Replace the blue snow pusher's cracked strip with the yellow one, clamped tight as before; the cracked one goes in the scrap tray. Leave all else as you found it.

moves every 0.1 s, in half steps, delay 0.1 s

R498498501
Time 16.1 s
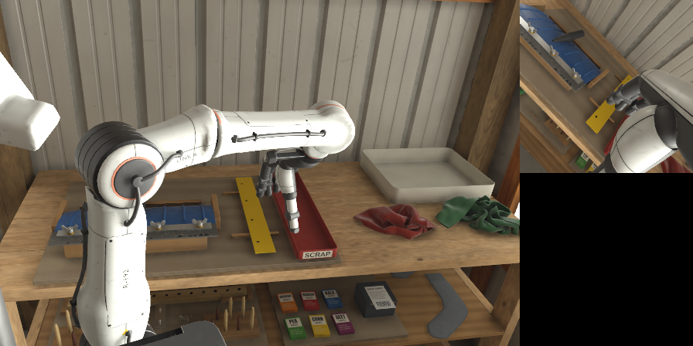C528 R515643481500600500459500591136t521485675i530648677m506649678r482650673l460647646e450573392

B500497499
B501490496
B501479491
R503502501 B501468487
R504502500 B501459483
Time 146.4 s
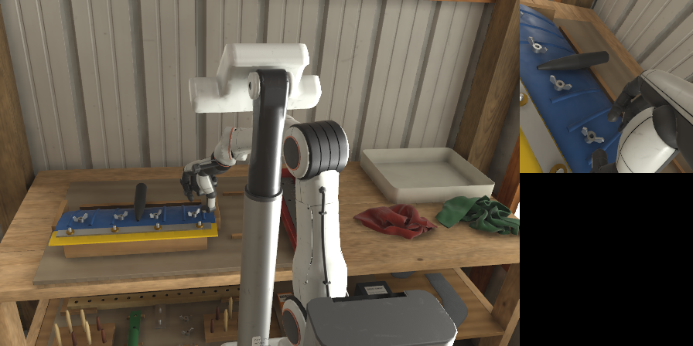C528 R459687548495600498437498578029t523530659i524599657m508562605r486557594l470556584e526586439

Rt500506497i500497498m500500497r500501497l500500498
Rt500498500i500497500m500500501r500501500l500500501
Rt501504501r500500501l500500501
Rt500504500i500498500m500500501r500500501l501500500
R494512492t500501500i500499500m500500501l501500500
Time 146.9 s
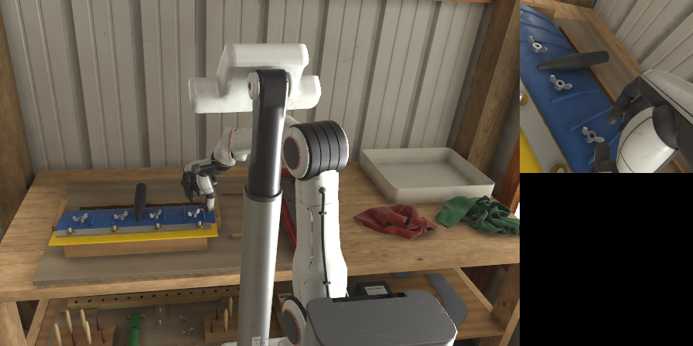C528 R459687548496600499437498578019t524537655i524594657m508562605r486557593l470556585e526586439

R488526484t500499500i500498500
R490534485t501502499i501495499m500500498r500500498l500500498
R496530493t501500500i500499500m500501500r500500501l500500501
R501524498t500502500r500500501l500500501
R500514500500500500500l500500501
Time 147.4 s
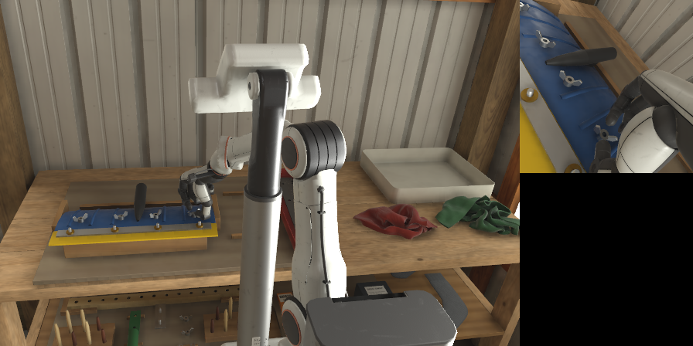C528 R457695546496600498437499578015t525540654i525591656m509562604r486557593l470556584e525586441

Rm500500501
R502502499t500500501
hold
Rt500504501i500495500
hold
Ri501495500
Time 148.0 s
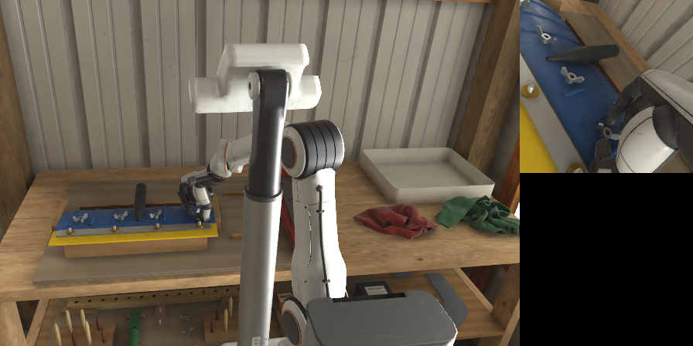C528 R457695546496600498437499578012t524543654i524590657m509562605r486557594l470556585e524586441

Rt500502501i501494500
hold
Rt500502501i500494500
Rt500503500i500494499
Rt500503500i500498499
Rt500500499i500498498r500500499
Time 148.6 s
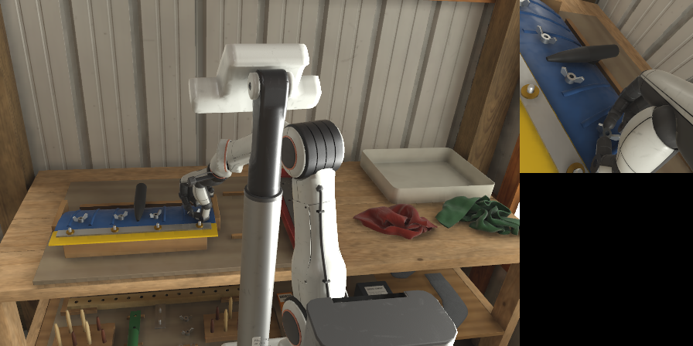C528 R457695546496600498437499578004t524547655i525582657m509562605r486557594l470556585e525586441

Rt501502499i501496498m500500496r500500496l501500496
R501498498i501495498
R502490499t501504499m500500495r500500496l501501496
R503472495i500495498m500500495r500500496l501501496
R503446488t500505499r500500496
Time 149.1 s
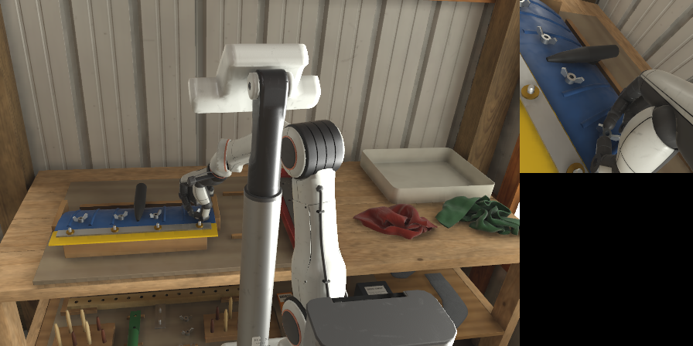C528 R457693546496600498437499578004t525546654i526581656m509562599r486557588l470556580e525586440

R509438473502500501500t500503499i501497499m500500496r500501496l500501497
R519454451506500500500t500504499m500500496r499501496l500501497
R526476434508500500500t500503499m500500496
R530488427508500502500t500504499m500501497r499502498l500501498
R524494440506500502500i500496498m500501498r500502498
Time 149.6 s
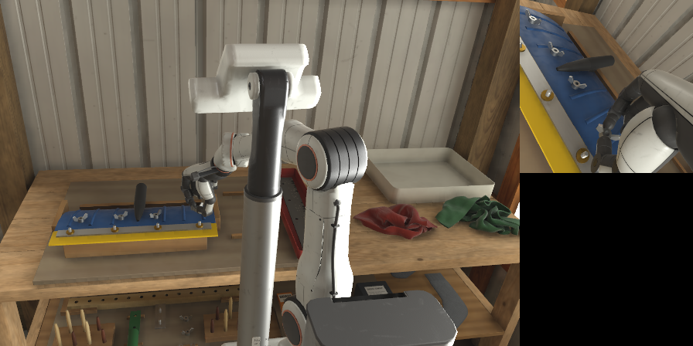C528 R461683535495600504437494578004t524547654i526581657m509562593r486558583l470558575e531583426

R515498469t500505498m500501498r500502498l500501498
Rt501505498m500501498r500502498
Rm500501498r500501498l500501498
Rt501503499i501497499l501500499
Rt500502499i500498499m500499502r500499501l501499501
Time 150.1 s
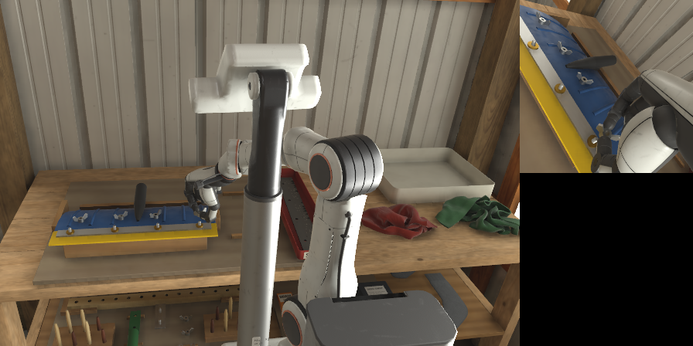C528 R463683529495600506437492578005t525547654i526581657m509564590r486561580l469559573e536583418

R500500500m500499504r500499503l501498503
R500512500499500496500m500499505r500499504l501499504
R499524498500500494500l501499503
R499524498499502496500
R501514498
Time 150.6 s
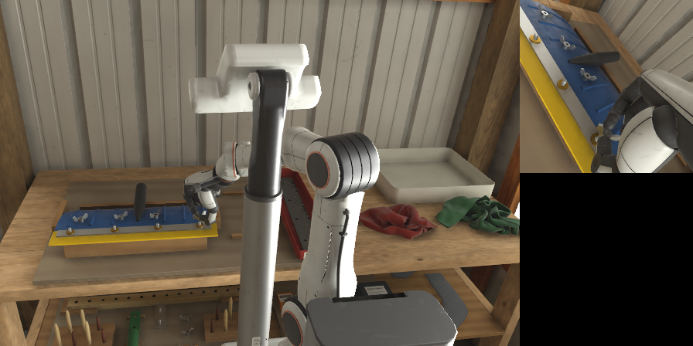C528 R463687529498600505438495578005t524546654i526582657m509562595r486559585l470557577e534583420

R502506501
R502502501m500500501r500500501l500500501
R500500500
R499500498
R501500496
